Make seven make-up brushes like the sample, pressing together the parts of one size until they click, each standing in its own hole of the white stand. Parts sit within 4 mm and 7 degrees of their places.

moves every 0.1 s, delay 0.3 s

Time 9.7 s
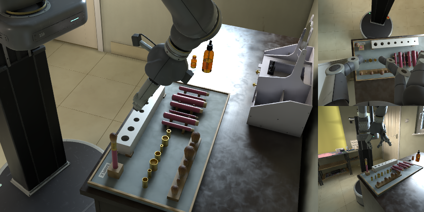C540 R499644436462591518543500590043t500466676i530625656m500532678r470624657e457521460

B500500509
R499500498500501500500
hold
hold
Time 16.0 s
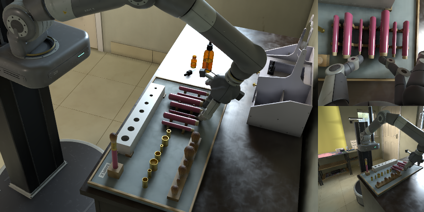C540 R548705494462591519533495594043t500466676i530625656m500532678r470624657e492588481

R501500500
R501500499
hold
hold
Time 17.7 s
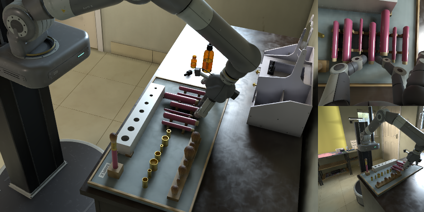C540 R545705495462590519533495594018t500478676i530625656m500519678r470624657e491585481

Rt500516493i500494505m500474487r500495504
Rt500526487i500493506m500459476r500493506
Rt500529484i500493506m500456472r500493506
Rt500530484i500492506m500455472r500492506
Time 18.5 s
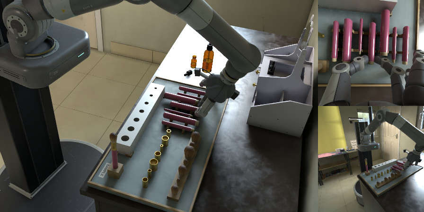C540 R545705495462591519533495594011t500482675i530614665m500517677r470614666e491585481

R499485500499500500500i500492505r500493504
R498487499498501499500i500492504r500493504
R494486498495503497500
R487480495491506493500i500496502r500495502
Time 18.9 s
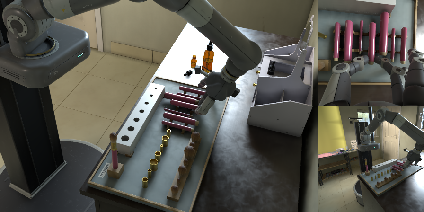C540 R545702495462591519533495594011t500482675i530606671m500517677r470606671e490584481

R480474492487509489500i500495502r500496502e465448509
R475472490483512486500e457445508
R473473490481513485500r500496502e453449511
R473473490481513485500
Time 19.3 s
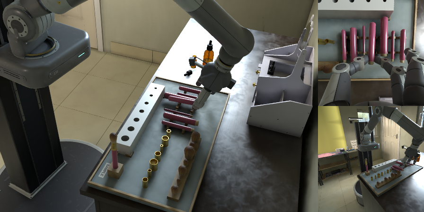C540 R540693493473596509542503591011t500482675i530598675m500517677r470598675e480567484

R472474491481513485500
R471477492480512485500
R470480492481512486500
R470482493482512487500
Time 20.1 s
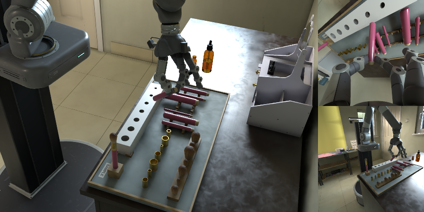C540 R515673484512589457578519560011t500482675i530595676m500517677r470595677e443536506

R467492492479514484500
R466496491477515483500
R470500491478514485500
R475504492481511487500
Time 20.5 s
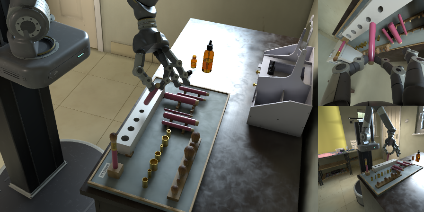C540 R501668480519570431592513538011t500482675i530595676m500517677r470595677e439535514

R482507494487508491500
R490507497493505495500
R496505498496502498500
R499502499
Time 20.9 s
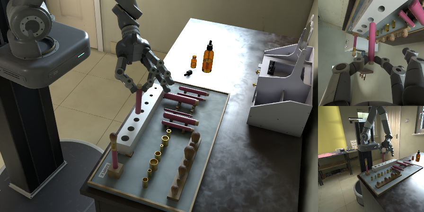C540 R490668477518547413598502521011t500482675i530595676m500517677r470595677e448541523

hold
hold
hold
R500502500
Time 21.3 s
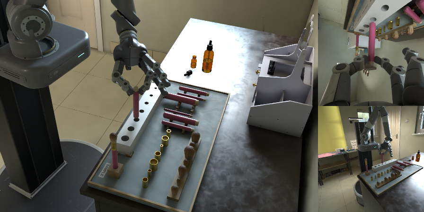C540 R489670476517542411598500518011t500482675i530595676m500517677r470595677e454545528

R500504499501500500500e502502504
R501507499
R500509499
R500512499
R500514500
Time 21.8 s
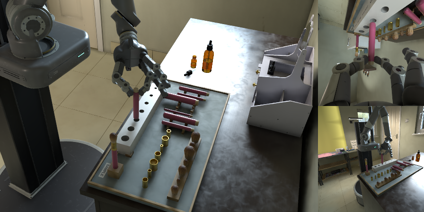C540 R489671476517543411598500518011t500482675i530595676m500517677r470595677e455546528

R500515500
R500515500
R500512500
R500508500
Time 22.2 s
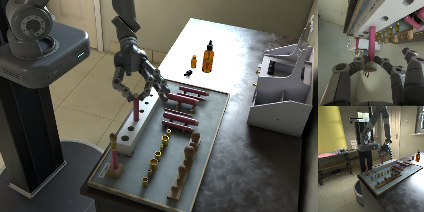C540 R489677476516543411598500518011t500482675i530595676m500517677r470595677e460549531

hold
hold
hold
Rt500522490m500464481
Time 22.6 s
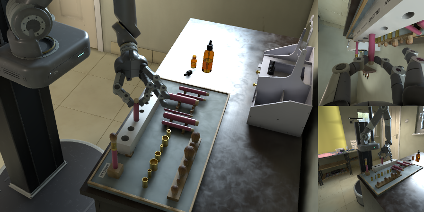C540 R489682476516542411598500518011t500482675i530595676m500517677r470595677e465554533

Rt500508497m500487495
Rt500499500m500501500
Rt500498500m500502500
Rt500497500m500502500
Rt500496500m500503500
Rt500492500i500514493m500507500r500515492
Ri500520489m500506500r500522487
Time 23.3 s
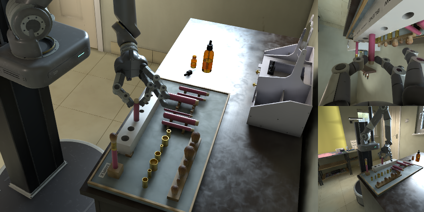C540 R489681476517543411598500518016t500480675i530595676m500519678r470595677e465554533

Rt500495501i500522486r500522486
Ri500515489r500515490
R500499500i500511491r500510492
R500493501503498502500i500507494r500507494
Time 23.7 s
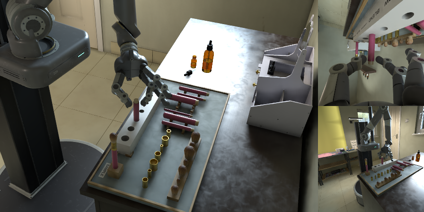C540 R489682476517543411598500518027t500474675i530606671m500525678r470606671e465554533

R500487503507495505500
R503483505512492507500i500503498
R508483508515490509500
R514488510517488512500r500501499
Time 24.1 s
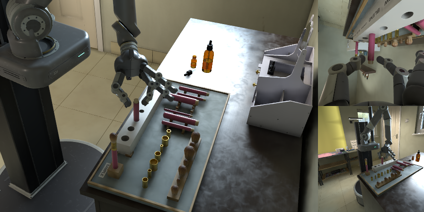C540 R489680476517545412598501520031t500472676i530622659m500526678r470622659e463552532

R521495513520486514500
R526501515521486513500
R527504514520487512500
R526506513518487512500
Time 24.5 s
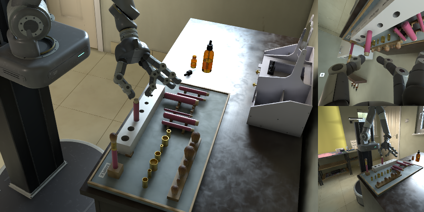C540 R493674480522565427593509535031t500472676i530625656m500526678r470624657e444538518

R524507512517488510500
R521508511516490509500
R520509510516490510500
R521511510516490510500
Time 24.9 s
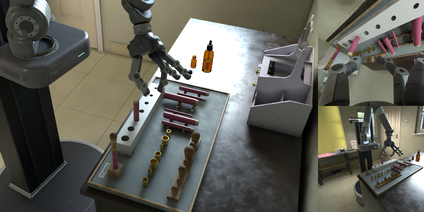C540 R504676487519586454581513557031t500472676i530625657m500526678r470625657e437534509

R521511510516490510500
R521511511516489510500
R523513513518488511500
R526515515520487513500
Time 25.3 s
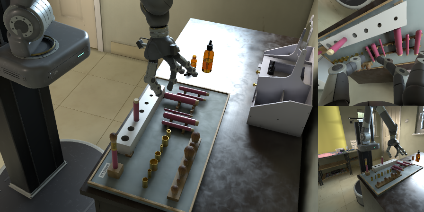C540 R513680492511597477569509572031t500472676i530625657m500526678r470625657e443536502

R529516516522486514500e546538462
R530517516523485515500e550545473
R527519516521486514500e549550481
R523520514518489512500e543551482
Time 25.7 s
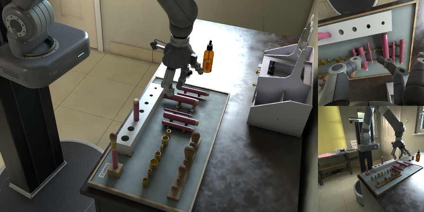C540 R525685499493600507550497586031t500472676i530625657m500526678r470625657e462549484

R516518510513492508500
R508515506508496504500
R503509503503498502500
hold
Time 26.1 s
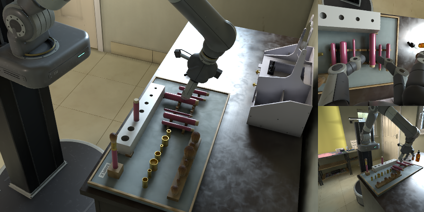C540 R536693506471590531535479592031t500472676i530625657m500526678r470625657e481570477

hold
R499500500
hold
hold
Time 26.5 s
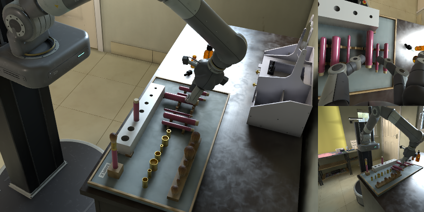C540 R537696507467588534532476592031t500472676i530625657m500526678r470625657e483574476

R500503500
R500506500
R500509500
R500511500
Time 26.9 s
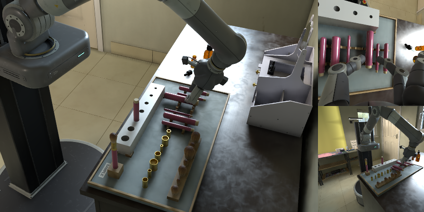C540 R537696507467588534532476592031t500472676i530625657m500526678r470625657e483573476

R500513500
R500513500
R500509500
R500505500
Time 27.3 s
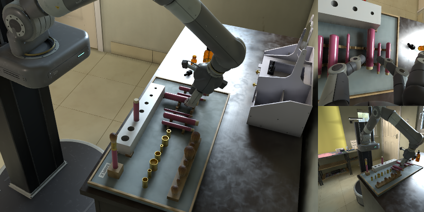C540 R537701507467588534532476592031t500472676i530625657m500526678r470625657e484576476

hold
hold
hold
hold
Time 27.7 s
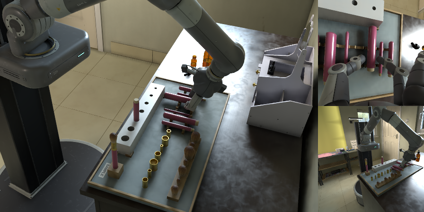C540 R537704507467588534532476592031t500472676i530625657m500526678r470625657e486578476

Rt500505500m500496500
Rm500495500
Rt500505500m500495500
Rt500505500m500495500
Rt500502500m500499500
Rt500512496i500498502m500482493r500497503
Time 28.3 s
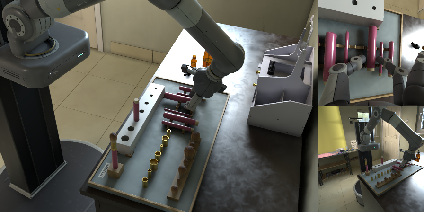C540 R537704507467588534532476592024t500475676i530625657m500523678r470625657e486578476

Rt500523490i500495505m500464482r500493506
Rt500532483i500491508m500452471r500493506
R500499500i500491507m500454472r500492506
R500493500t500532484i500492506m500453472r500492506
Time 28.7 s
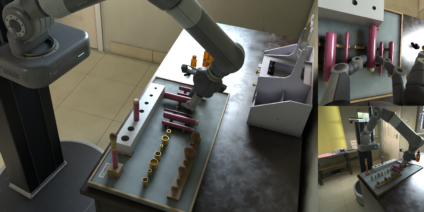C540 R537704507467588534532476592019t500478676i530624658m500520678r470624658e486578476

R500487500i500492506r500492506
R499486499i500492505r500492505
R498488497498502499500i500492505r500492505
R495486491493506497500r500492505
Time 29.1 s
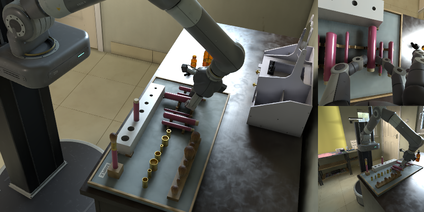C540 R537703507467588534532476592017t500479675i530615665m500520677r470615664e485578476

R491481483488510495500i500493504r500492505
R486479475483514493500i500493504r500492505
R483480470478517491500
R480481469476518490500
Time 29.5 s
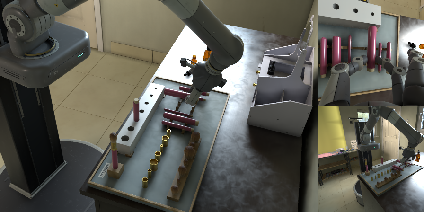C540 R536696504472592529537482591017t500479675i530606671m500520677r470605671e478566478

R478482470476518490500
R477484472476518490500
R477485474477518491500
R477486476477517491500
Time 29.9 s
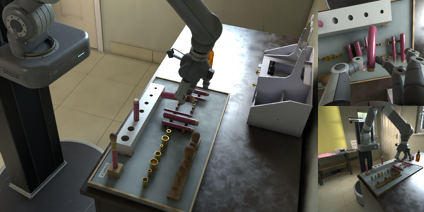C540 R528688490491600503560503580017t500479675i530599675m500520677r470598675e462548492

R477487476477516491500
R476488477478516492500
R475488477478517492500
R473489477477517491500
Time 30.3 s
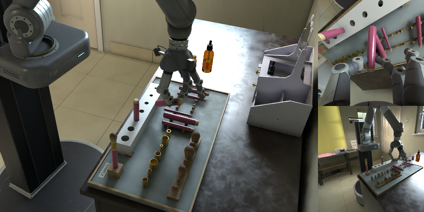C540 R519682479501597474578516560017t500479675i530599675m500520677r470598676e454541503

R468490478476518491500
R463490479474519491500
R461490480474519490500
R461492481475518490500
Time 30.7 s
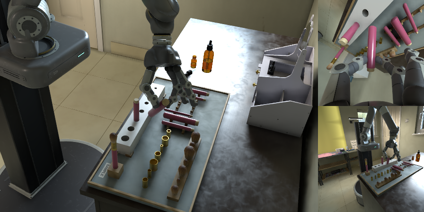C540 R506676467502581441594518528017t500479675i530599675m500520677r470598676e449540518

R464496483477516492500e522523535
R472499486481513494500
R483502492488508496500
R491504495494504498500
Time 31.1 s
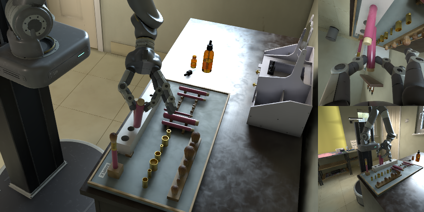C540 R491672459494558419600509498017t500479675i530599675m500520677r470598676e452544527

hold
R500501500
hold
hold
